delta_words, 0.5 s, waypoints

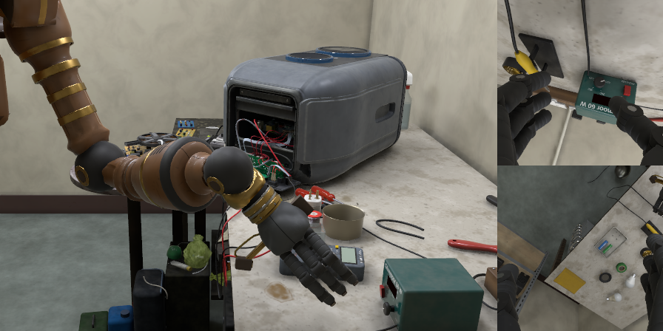R -115 -10 493, 0 100 0, 66 0 75, 126, tips 0 -75 145, 23 74 147, 0 74 147, -23 74 147. L 144 446 766, 71 68 -15, 0 21 98, 60, tips 0 40 145, 23 -38 147, 0 -38 147, -23 -38 147. Camera 544, 1 33 95, 100 -3 0

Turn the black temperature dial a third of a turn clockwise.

R left 1 up 2 away 1 tipaway 0 L right 41 down 37 away 8 ccw 1 open 1t500501500i500500500m500500500r500500500
